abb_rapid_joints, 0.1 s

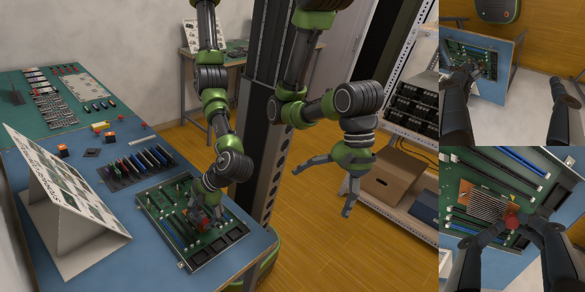R joints -57 31 50 -34 -99 -58, 420 193 58, 3 5 -100, -44 90 3, 15, tips 0 -17 145, 12 16 146, -12 13 146. L joints 56 -15 142 -6 -101 -146, 257 430 255, 18 -26 -95, 4 97 -25, 126, tips 0 75 145, 12 -74 147, -12 -74 147. Torso joints 777. Base. Camera 805 569 702, -61 -55 -57, -70 71 7
T_ROB_R: MoveAbsJ [-57.1,30.5,50.1,-33.8,-99.1,-57.8], vmax, fine, tool0;
T_ROB_R: g_MoveTo 15.2;
T_ROB_R: Set_thumb [0.0,-17.5,145.1];
T_ROB_R: Set_index [11.5,16.2,146.2];
T_ROB_R: Set_middle [-11.5,13.5,146.4];
T_ROB_L: MoveAbsJ [56.2,-14.5,141.9,-5.6,-100.6,-146.0], vmax, fine, tool0;
T_ROB_L: g_MoveTo 126.1;
T_ROB_L: Set_thumb [0.0,75.2,145.4];
T_ROB_L: Set_index [11.5,-74.1,146.5];
T_ROB_L: Set_middle [-11.5,-74.1,146.5];
Set_torso [777.4];
Set_base [0.0,0.0,0.0];

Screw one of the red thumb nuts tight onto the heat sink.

T_ROB_R: MoveAbsJ [-53.8,39.1,35.2,-16.2,-108.4,-24.7], vmax, fine, tool0;
T_ROB_R: g_MoveTo 0.2;
T_ROB_R: Set_thumb [0.0,-10.8,143.1];
T_ROB_R: Set_index [11.5,9.0,144.0];
T_ROB_R: Set_middle [-11.5,8.6,144.6];
T_ROB_L: MoveAbsJ [56.3,-14.4,141.8,-5.5,-100.8,-146.0], vmax, fine, tool0;
Set_base [0.0,-0.1,0.0];
